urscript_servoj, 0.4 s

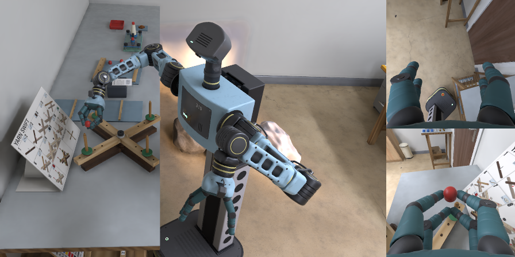R joints 110 109 -120 122 -56 41 -148, 437 -313 233, 57 63 -53, 75 -66 2, 18, tips 19 -17 131, 19 17 131, -19 6 130, -19 -6 130. L joints 136 91 -94 114 -97 110 -23, 402 470 436, 42 24 -88, 73 -67 16, 112, tips 19 66 131, 19 -66 131, -19 -66 131, -19 66 131. Torso joints 753. Base. Camera 810 906 1196, -48 -63 -61, -83 56 7
servoj([1.9219, 1.9080, -2.0899, 2.1301, -0.9778, 0.7075, -2.5786]) # right
rq_move(214) # right
set_thumb([0.019, -0.017, 0.131]) # right
set_index([0.019, 0.017, 0.131]) # right
set_middle([-0.019, 0.006, 0.130]) # right
set_ring([-0.019, -0.006, 0.130]) # right
servoj([2.3664, 1.5806, -1.6479, 1.9844, -1.6982, 1.9146, -0.4078]) # left
rq_move(0) # left
set_thumb([0.019, 0.066, 0.131]) # left
set_index([0.019, -0.066, 0.131]) # left
set_middle([-0.019, -0.066, 0.131]) # left
set_ring([-0.019, 0.066, 0.131]) # left
set_torso([0.753])
set_base([0.000, 0.000, 0.0000])

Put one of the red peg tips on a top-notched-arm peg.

servoj([1.9309, 1.8717, -2.1102, 2.0917, -0.9525, 0.6962, -2.6019]) # right
rq_move(248) # right
set_thumb([0.019, -0.012, 0.130]) # right
set_index([0.019, 0.008, 0.127]) # right
set_middle([-0.019, 0.000, 0.128]) # right
set_ring([-0.019, 0.000, 0.128]) # right
set_base([0.000, 0.000, 0.0001])
